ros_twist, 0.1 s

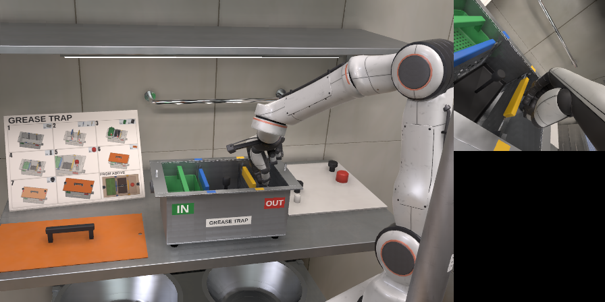R 587 -59 155, -4 -28 -96, 92 -38 7, 0, tips 23 60 172, 32 80 176, 9 80 175, -14 58 87, -30 57 79. Base. Camera -352 786 761, 74 -55 -38, -58 -81 5

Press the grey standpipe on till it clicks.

twist: {linear: {x: 0.000, y: 0.000, z: 0.000}, angular: {x: 0.00, y: 0.00, z: 0.00}}
gripper: {position: 0.007}
thumb: {thumb_x: -0.014, thumb_y: -0.145, thumb_z: 0.043}
index: {index_x: 0.014, index_y: 0.060, index_z: 0.021}
middle: {middle_x: 0.000, middle_y: 0.059, middle_z: 0.032}
ring: {ring_x: 0.000, ring_y: -0.012, ring_z: 0.081}
little: {little_x: -0.008, little_y: -0.014, little_z: 0.066}
cmd_vel: {linear: {x: 0.000, y: 0.000}, angular: {z: 0.00}}
